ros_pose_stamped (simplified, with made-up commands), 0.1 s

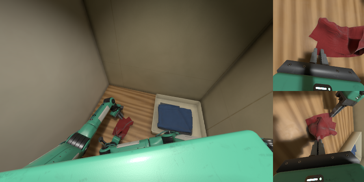R 347 85 66, 56 -28 -77, 62 -48 63, 2. L 538 64 16, -28 -36 -89, -79 61 0, 11. Base. Head -9 52. Camera 129 -11 906, 61 -9 -79, -15 -99 0
right_pose: {position: {x: 0.3473, y: 0.0854, z: 0.0657}, orientation: {x: 0.837, y: 0.433, z: 0.197, w: 0.272}}
right_gripper: {position: 0.0024}
left_pose: {position: {x: 0.5379, y: 0.0635, z: 0.0164}, orientation: {x: 0.427, y: -0.872, z: 0.105, w: 0.213}}
left_gripper: {position: 0.0108}
base: {forward: 0.0000, left: 0.0000, turn_left: 0.000}
head: {pan: -0.151, tilt: 0.902}

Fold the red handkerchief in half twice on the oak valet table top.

right_pose: {position: {x: 0.3400, y: 0.0934, z: 0.0557}, orientation: {x: 0.833, y: 0.431, z: 0.204, w: 0.283}}
right_gripper: {position: 0.0053}
left_pose: {position: {x: 0.5369, y: 0.0640, z: 0.0134}, orientation: {x: 0.428, y: -0.872, z: 0.103, w: 0.213}}
left_gripper: {position: 0.0109}
head: {pan: -0.149, tilt: 0.905}
